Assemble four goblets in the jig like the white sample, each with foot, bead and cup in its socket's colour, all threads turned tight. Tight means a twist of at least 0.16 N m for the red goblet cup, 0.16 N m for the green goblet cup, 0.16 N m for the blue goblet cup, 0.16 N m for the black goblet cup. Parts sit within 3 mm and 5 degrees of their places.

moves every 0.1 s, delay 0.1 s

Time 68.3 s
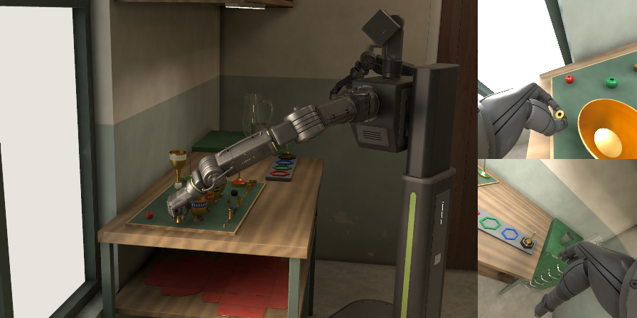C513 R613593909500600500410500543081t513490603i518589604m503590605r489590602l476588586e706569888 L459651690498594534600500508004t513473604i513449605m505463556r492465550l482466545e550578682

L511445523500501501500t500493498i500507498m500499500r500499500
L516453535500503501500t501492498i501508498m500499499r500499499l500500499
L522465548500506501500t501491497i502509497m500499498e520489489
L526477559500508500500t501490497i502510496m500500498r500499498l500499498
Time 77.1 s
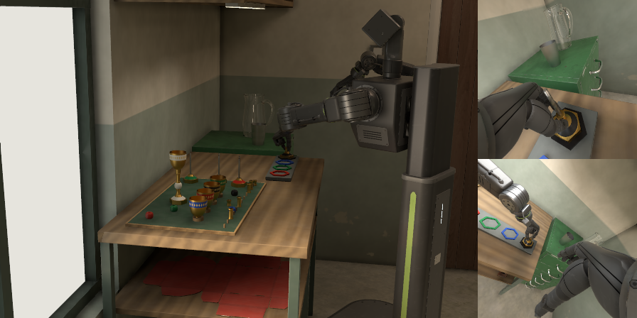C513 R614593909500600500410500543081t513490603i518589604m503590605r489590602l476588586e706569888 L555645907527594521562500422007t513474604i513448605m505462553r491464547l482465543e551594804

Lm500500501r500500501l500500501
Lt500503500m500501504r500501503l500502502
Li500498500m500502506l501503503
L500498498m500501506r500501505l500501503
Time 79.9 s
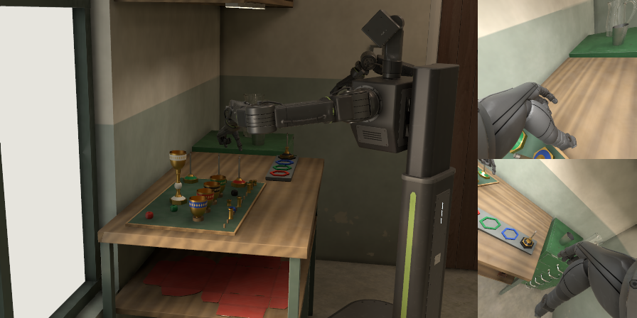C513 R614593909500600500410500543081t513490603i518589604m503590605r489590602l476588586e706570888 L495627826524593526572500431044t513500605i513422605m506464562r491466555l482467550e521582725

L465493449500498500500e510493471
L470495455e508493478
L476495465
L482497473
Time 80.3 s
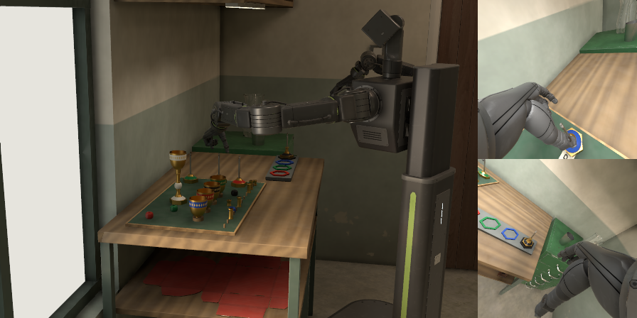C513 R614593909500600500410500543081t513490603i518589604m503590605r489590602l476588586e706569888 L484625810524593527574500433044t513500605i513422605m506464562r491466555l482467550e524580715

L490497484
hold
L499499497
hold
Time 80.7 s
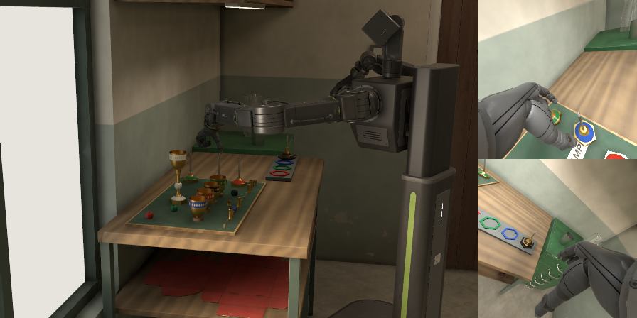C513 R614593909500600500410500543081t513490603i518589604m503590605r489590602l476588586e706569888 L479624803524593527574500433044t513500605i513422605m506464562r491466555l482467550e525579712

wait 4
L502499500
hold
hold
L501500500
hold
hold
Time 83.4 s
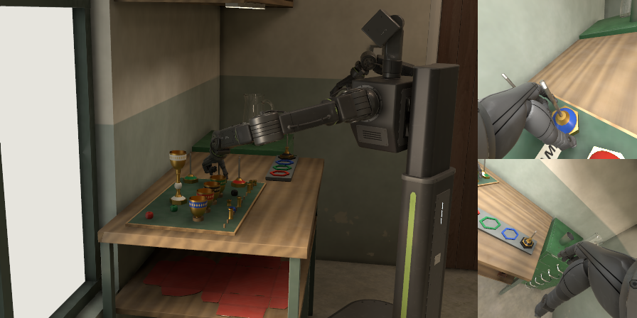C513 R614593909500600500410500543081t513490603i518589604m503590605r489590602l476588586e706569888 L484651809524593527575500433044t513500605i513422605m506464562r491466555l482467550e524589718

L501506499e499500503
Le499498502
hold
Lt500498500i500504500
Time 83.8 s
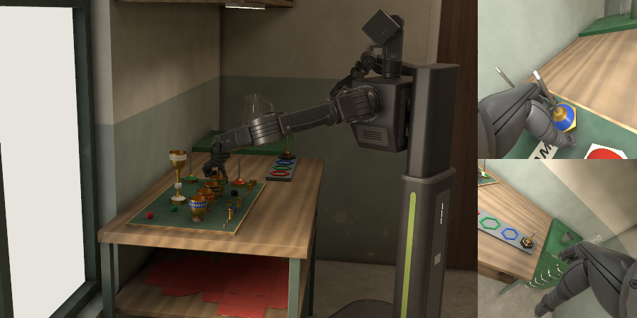C513 R614593909500600500410500543081t513490603i518589604m503590605r489590602l476588586e706569888 L484654809524593527575500433042t513498605i513423605m506464562r491466555l482467550e524589719

Lt500496500i500506500
Li499507500
Lt499496500i499506500
Li500506500
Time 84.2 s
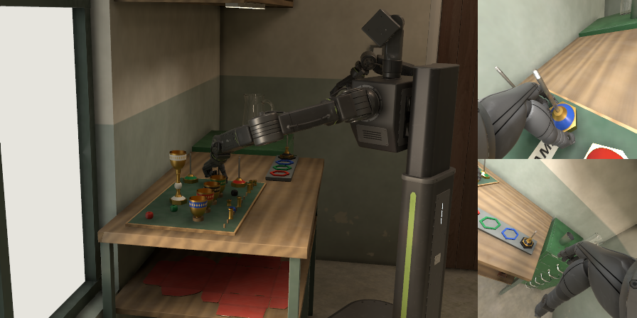C513 R614593909500600500410500543081t513490603i518589604m503590605r489590602l476588586e706569888 L484654809524593527575500433038t513496605i513428605m506464562r491466555l482467550e524589719

L501499500t500497500i500501500
Li500503500
Lt501489499i501512499m500500499r500500498l501500499
Lt501480498i502521497m500500497l501500498
Lt502478497i503523496r500500497
Lt502476496i503524495m500500497l500500498
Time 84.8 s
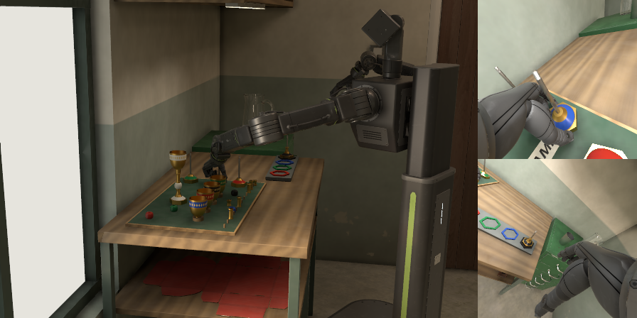C513 R614593909500600500410500543081t513490603i518589604m503590605r489590602l476588586e706569888 L484654809524593527575500433032t513492604i512433605m506464561r491466554l482467549e524589719

Lm500500497r500500498l500500498
Lt502475496r500500498
Lm500500497r500500498l501499498
hold
Lm500500498r500500498l500500498
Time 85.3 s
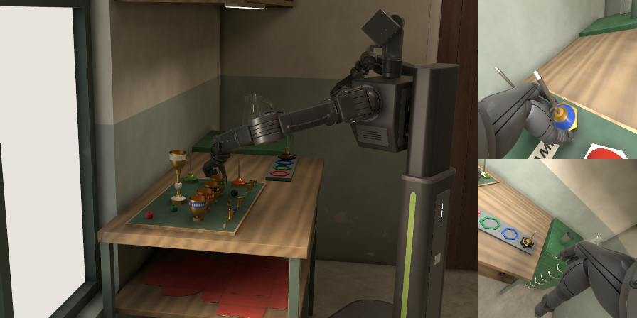C513 R614593909500600500410500543081t513490603i518589604m503590605r489590602l476588586e706569888 L484654809524593527575500433031t513492605i513433605m506464556r492467551l482466546e524589719

hold
L501494500m500499498r500499498l500500498
L501485500
L505474504
L512465511
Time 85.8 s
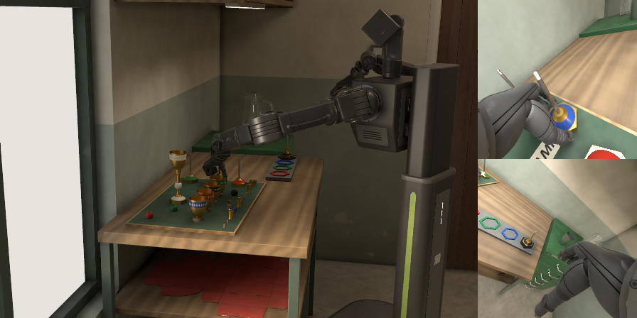C513 R614593909500600500410500543081t513490603i518589604m503590605r489590602l476588586e706569888 L484653810524593527575500433031t513492605i513433605m506463553r492466548l482466543e524589719

L521461522m500499500r500499499l500499500
L531462534
L539469544
L545480550500499500500e491501530
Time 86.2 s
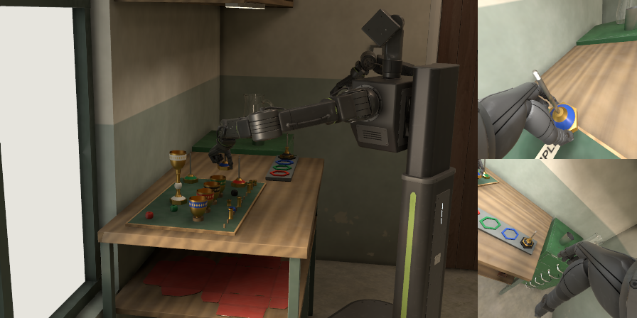C513 R614593909500600500410500543081t513490603i518589604m503590605r489590602l476588586e706569888 L491641817524593527575500433032t513492605i513433605m506462553r492465547l482465543e523586719

L549490554e490503540
L551495555
L552497556
L552499556t503475496r500499499
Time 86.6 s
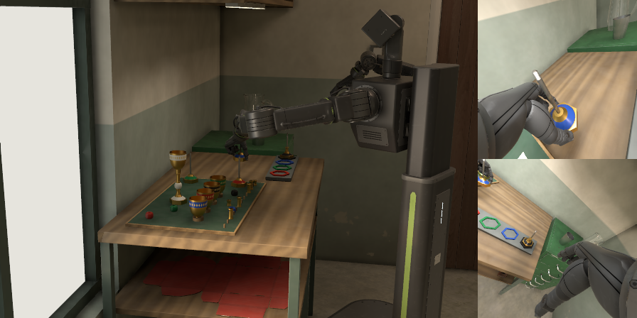C513 R614593909500600500410500543081t513490603i518589604m503590605r489590602l476588586e706569888 L504637832523593527575500434032t513492605i513433605m506462553r492465547l482465543e520586730

L552499556
L551499556501499500500e503512560
L551499556e506509561
L551498555
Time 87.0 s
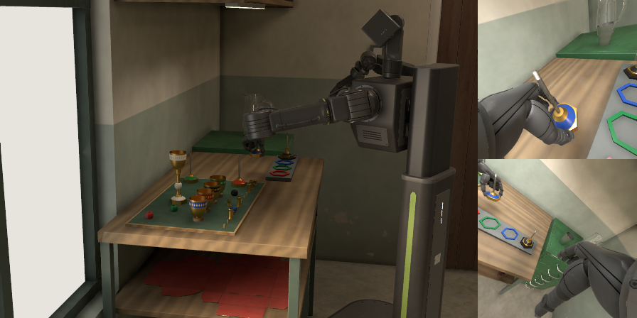C513 R614593909500600500410500543081t513490603i518589604m503590605r489590602l476588586e706569888 L522637852524593527576500435032t513492605i513434605m506462553r492464547l482465543e520590747

L551501554
L549505553500499500500
L545512548e523512557
L539519542e524513549
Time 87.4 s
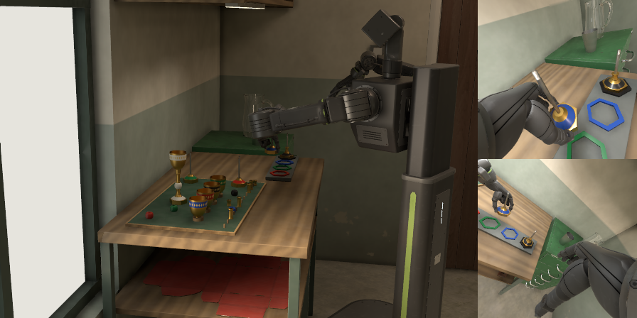C513 R614593909500600500410500543081t513490603i518589604m503590605r489590602l476588586e706569888 L538638870523593527576500435032t513492605i513433605m506462553r492464547l482465543e524593766

L531521532e522512538
L523520524
L515514515
L508508508
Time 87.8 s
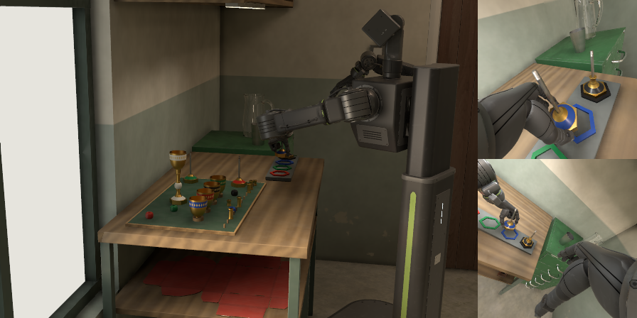C513 R614593909500600500410500543081t513490603i518589604m503590605r489590602l476588586e706569888 L548645880523593527576499435032t513492605i513434605m506462553r492464547l482465543e531597780

L503503502
hold
hold
hold
hold
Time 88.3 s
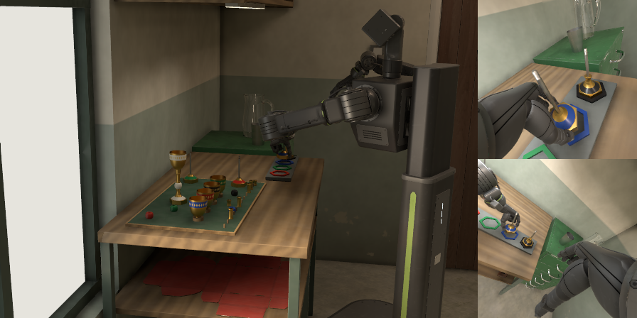C513 R614593909500600500410500543081t513490603i518589604m503590605r489590602l476588586e706569888 L549646882523593527576500435032t513492605i513434605m506462553r492464547l482465543e533599782

hold
L500499498
hold
hold
L500499498
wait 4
L501503502
L503507505
L504510506
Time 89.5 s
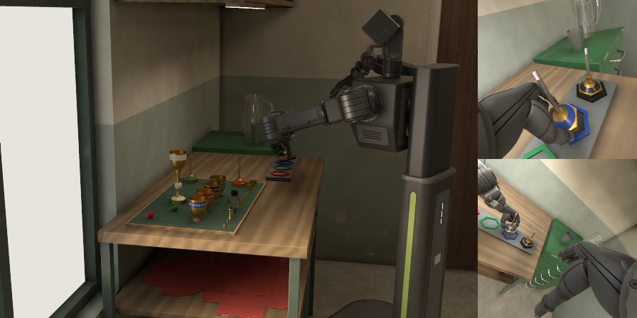C513 R614593909500600500410500543081t513490603i518589604m503590605r489590602l476588586e706569888 L549647882523593527576500435032t513492605i513434605m506462553r492464547l482465543e533599782

L503510505
L502508503
L500506501
L500504499
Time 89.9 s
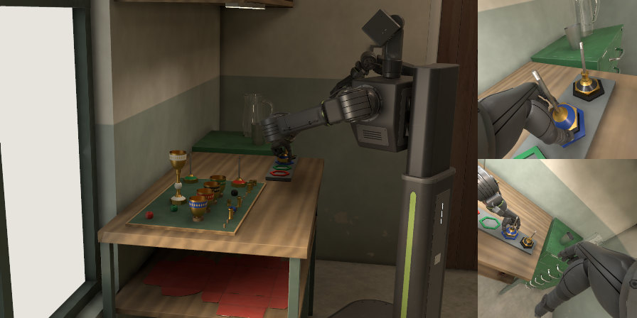C513 R614593909500600500410500543081t513490603i518589604m503590605r489590602l476588586e706569888 L550650884523593527576500435032t513492605i513434605m506462553r492464547l482465543e535601784

L500503499
L501502499
L500502499
hold
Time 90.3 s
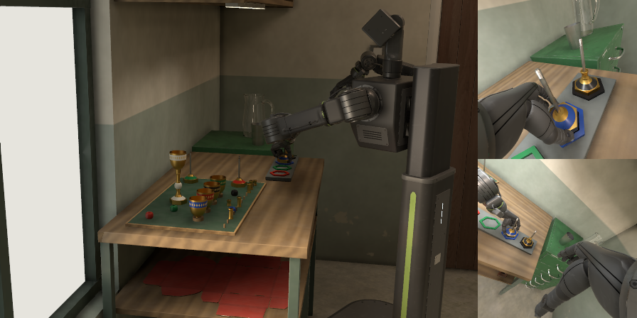C513 R614593909500600500410500543081t513490603i518589604m503590605r489590602l476588586e706569888 L550651884523593527576500435032t514492605i514434605m506462553r492464547l482465543e535601784

hold
Lt503476496
hold
hold
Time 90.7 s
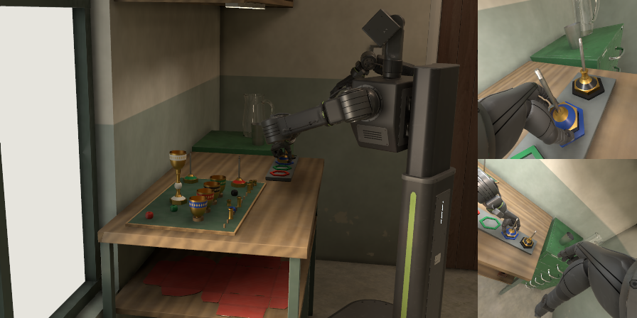C513 R614593909500600500410500543081t513490603i518589604m503590605r489590602l476588586e706569888 L550652884523593527576500435032t514492605i514434605m506462553r492464547l482465543e536602784

L500501499t501487499i500512498
Lt499500500i500499500
Lt499501500
Lt499501500i500498500
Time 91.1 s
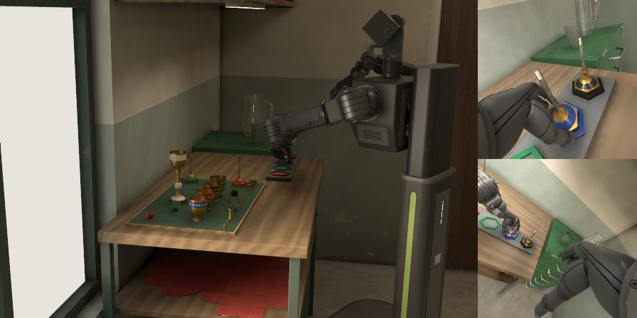C513 R614593909500600500410500543081t513490603i518589604m503590605r489590602l476588586e706569888 L550652884523593527576500435034t514494605i514433605m506462553r492464547l482465543e536602784

Lt500501500i500498500
Lt500502500i500497500
Lt500505500i500491500m500501503r500501503l500500501
Lt499504500i499489500m500502506l500502504
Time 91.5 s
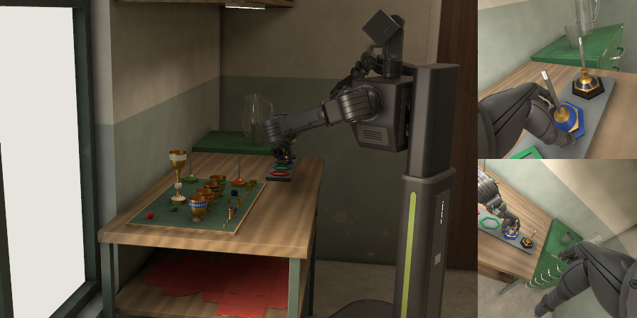C513 R614593909500600500410500543081t513490603i518589604m503590605r489590602l476588586e706569888 L550652884523593527576500435037t514496605i514432605m506462553r492464547l482465543e536602784

Lt499500500i499490500m500502506r500502506l500501503
Li499498500m500500505r500500504
Li499502500m500500504r500500502l501501503
Lt499498500r500500502
Lr500501503
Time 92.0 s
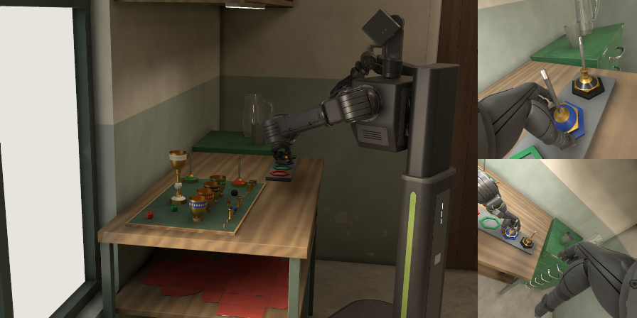C513 R614593909500600500410500543081t513490603i518589604m503590605r489590602l476588586e706569888 L550652884523593527576500435042t513498605i512423605m506464561r492466553l482467548e536602784

Lr500500502l500500501
Lr500500501l500500501
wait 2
L500492498t500495500i500505500
L501486497t500490500i500511500
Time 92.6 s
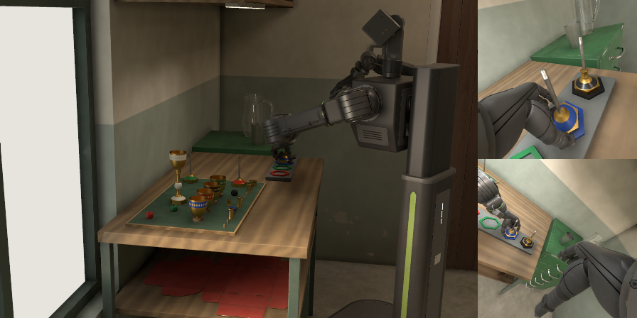C513 R614593909500600500410500543081t513490603i518589604m503590605r489590602l476588586e706569888 L550652884523593527576500435041t512497605i512424605m506464562r492466555l482468550e536602784

L501484497t500489500i500511500
L501487498t500498500i500502500
L500492499t501487498i502513498m500500499r500500499l500499499
Lt500501500i500503500m500499500r500500501l500499500
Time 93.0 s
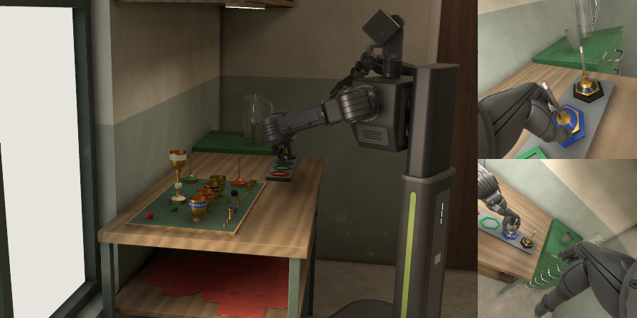C513 R614593909500600500410500543081t513490603i518589604m503590605r489590602l476588586e706569888 L551648884523593527576500436027t512488605i512434605m506464562r492466555l482468550e535600784

L500498499t500497500i500502500r500500501l500500501
L500501498t500492499i500508499r499500500l501500500
L500503498t501480496i502519495m500500497r500500497l500500498
L500504498t500499500i500501500m499500500r500500499l500501500
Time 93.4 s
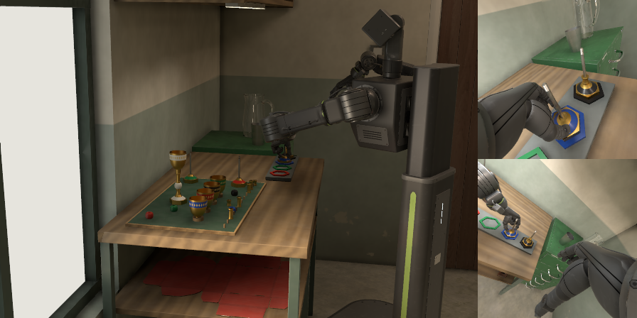C513 R614593909500600500410500543081t513490603i518589604m503590605r489590602l476588586e706569888 L551648884523593527576500435013t513479604i513444604m506463562r492466555l482467550e535600784

L500504499t499508502i499490502m500500501r500500501l500500501e501499502
L500506499t499510502i499488502
L500505499t500507501i500491501
L500504499i500498500
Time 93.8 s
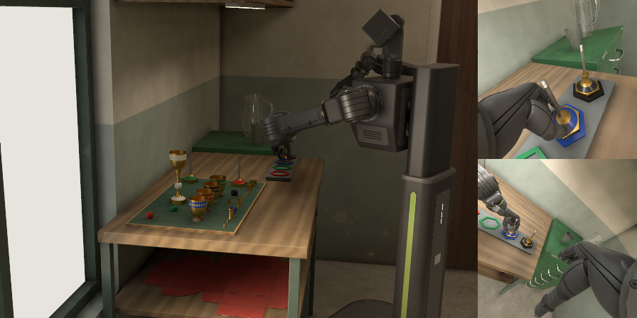C513 R614593909500600500410500543081t513490603i518589604m503590605r489590602l476588586e706569888 L551649884523593527576500435021t512484605i513438606m506463562r492466555l482467550e535600784

L501503499i500501500
L501501499t500500499
L501498499t500499499i500502500
L500495499t500498499
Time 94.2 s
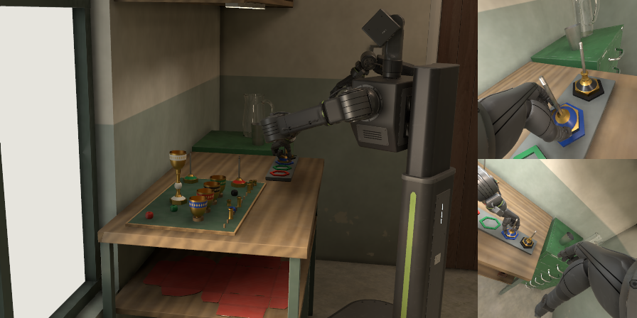C513 R614593909500600500410500543081t513490603i518589604m503590605r489590602l476588586e706569888 L551650884523593527576500435024t513486605i513437606m506463562r492466556l482467550e535600784

L500493499t500495499i500506499
L500493499t500492499i501509498m500500498r500500498l500500498
Lt500491499i501509498m500500497
L500497498t500501501i500496501m500500501r500500501l500500501
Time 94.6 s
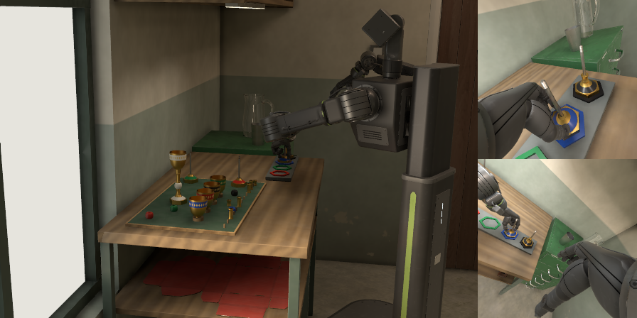C513 R614593909500600500410500543081t513490603i518589604m503590605r489590602l476588586e706569888 L551648884523593527576500435015t513480604i513443604m506463561r492466555l482467549e535600784

Lm500500502l500500501
Lt500505501r500500501
L500499499t500502500
hold
hold
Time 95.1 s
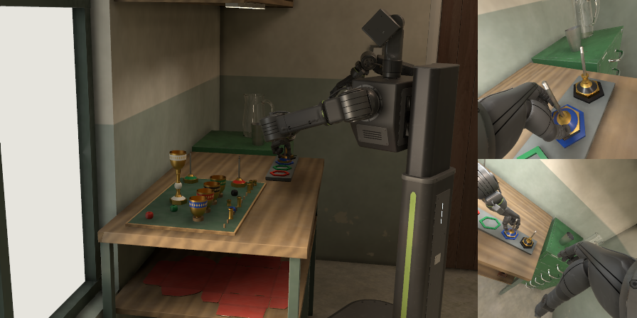C513 R614593909500600500410500543081t513490603i518589604m503590605r489590602l476588586e706569888 L551648884523593527576500435020t513483604i513438606m506463562r492466555l482467550e535600784

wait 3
L498491496
L495483491
L489472482
L485468473t500497500i500504499
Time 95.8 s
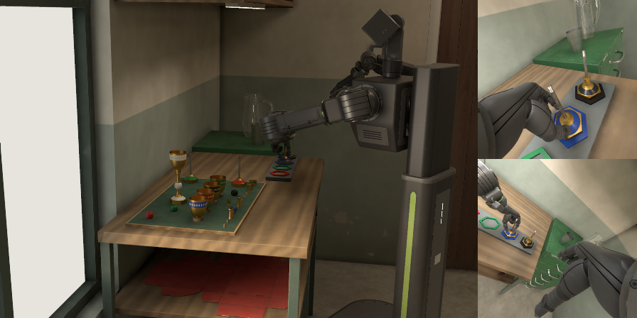C513 R614593909500600500410500543081t513490603i518589604m503590605r489590602l476588586e706569888 L550645883523593527576500436020t513483604i513438606m506463562r492466555l482467550e534599783

L479470462t500496500i500505499
L474476452t501487498i501513497m500500498r500500498l501500499e475485454
L471481444499500501500t500499500i500501500m499500500r500500501l501500500e476486447
L469484439t501491498i501508498m500500499r500500499l500500499e478485440
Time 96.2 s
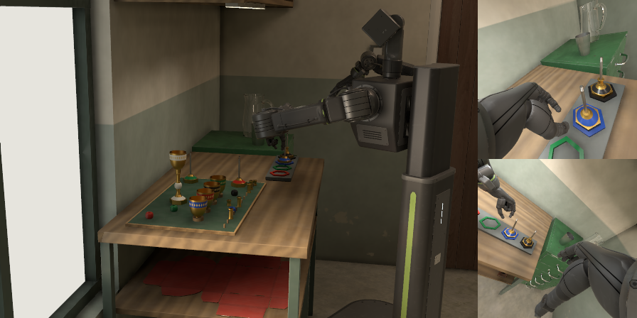C513 R614593909500600500410500543081t513490603i518589604m503590605r489590602l476588586e706569888 L543636871523593528577500436008t513475604i513447604m506463561r492466555l482467549e527595773

L468486436t499504501i499495502m500500501r500500501l500500501e482486436
L467487435498500500500i499496501
L467487435498500500500
L467487435498500501500
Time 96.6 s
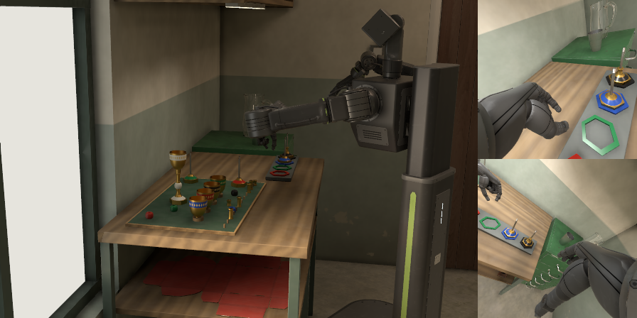C513 R614593909500600500410500543081t513490603i518589604m503590605r489590602l476588586e706569888 L533632852522594527577501436012t513478604i513444605m505463562r492466555l482467550e520590754

L467487435t500501500
L468487434498499501500
L468487434e511482434
L467488434e515479437
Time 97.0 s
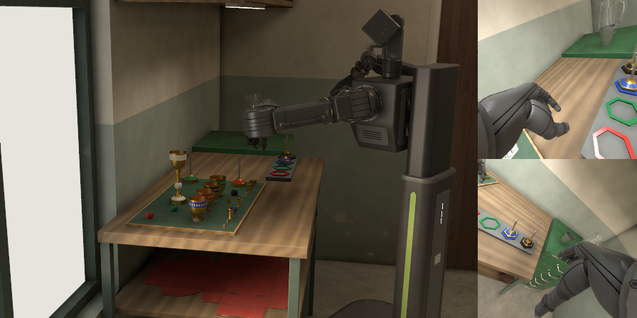C513 R614593909500600500410500543081t513490603i518589604m503590605r489590602l476588586e706569888 L522628832520594526577501436014t512479604i513443605m505463562r492466556l482467550e520586732

L467487435498500501500
L467487435
L467487436
L467489435499500501500
